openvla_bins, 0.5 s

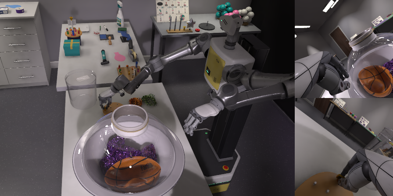R -291 65 1790, -11 79 61, -97 3 -22, 0, tips 17 40 134, 18 61 135, 7 48 68, -11 47 60. L 184 139 1142, -40 84 37, 74 5 67, 8, tips 17 -38 134, 25 -62 136, 7 -63 135, -12 -64 131. Base. Camera 1204, 5 -78 -62

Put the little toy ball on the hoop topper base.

128 128 128 128 128 128 16 127 123 129 127 133 129 128 127 134 128 125 136 128 128 128 128 128 128 20 128 128 128 128 128 128 128 128 128 128 128 128 128 128 128
